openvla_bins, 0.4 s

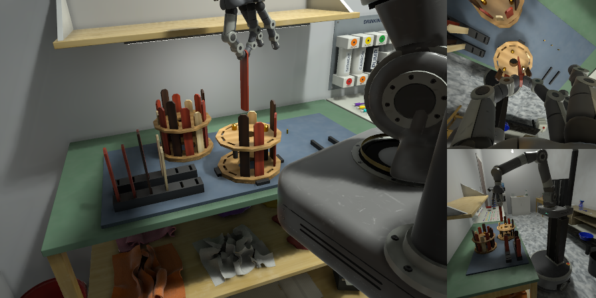R 56 -270 867, 10 86 50, 73 -41 55, 0, tips 0 -14 175, 30 100 175, 0 9 178, -30 96 176. Base. Camera 521, -6 -89 -46

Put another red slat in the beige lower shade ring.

170 139 150 127 115 120 0 128 128 128 128 125 129 128 128 128 128 127 128 128 128 128
